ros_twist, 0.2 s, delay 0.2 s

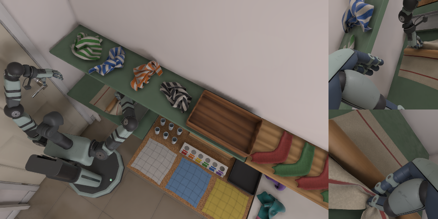R 515 -183 54, -2 -4 -100, 36 93 -4, 0, tips 13 29 105, 18 40 105, 4 40 105, -11 38 103. L 347 103 462, 6 5 -100, -66 76 0, 81, tips 13 10 103, 18 -89 104, 3 -90 105, -11 -90 102. Base. Camera -144 -602 1431, 42 3 -91, 19 -98 6

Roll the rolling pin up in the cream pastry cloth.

right_twist: {linear: {x: 0.012, y: 0.032, z: 0.018}, angular: {x: -0.06, y: 0.02, z: 0.00}}
right_gripper: {position: 0.000}
right_thumb: {thumb_x: 0.000, thumb_y: 0.000, thumb_z: 0.000}
right_index: {index_x: 0.000, index_y: 0.000, index_z: 0.000}
right_middle: {middle_x: 0.000, middle_y: 0.000, middle_z: 0.000}
right_ring: {ring_x: 0.000, ring_y: 0.000, ring_z: 0.000}
left_twist: {linear: {x: 0.001, y: 0.002, z: 0.000}, angular: {x: 0.00, y: 0.00, z: 0.00}}
left_gripper: {position: 0.081}
left_thumb: {thumb_x: 0.000, thumb_y: 0.000, thumb_z: 0.000}
left_index: {index_x: 0.000, index_y: 0.000, index_z: 0.000}
left_middle: {middle_x: 0.000, middle_y: 0.000, middle_z: 0.000}
left_ring: {ring_x: 0.000, ring_y: 0.000, ring_z: 0.000}
cmd_vel: {linear: {x: 0.000, y: 0.000}, angular: {z: 0.00}}
